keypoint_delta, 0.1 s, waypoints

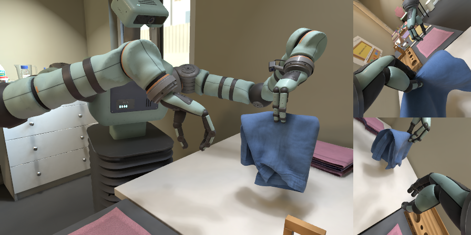R 37 164 449, 9 100 -2, 97 -9 -22, 24, tips 13 21 104, 18 58 105, 3 58 105. L 245 126 525, -5 100 -5, 64 7 77, 2, tips 18 -27 105, 18 -43 106, 3 -40 105. Base. Camera 366, 0 23 97, 100 -1 0

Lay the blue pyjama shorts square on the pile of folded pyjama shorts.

R500500500496500501504500499t500500500i500500500m500500500 L506498505498499496499500507t499466484i497523488m501509495 B500500500
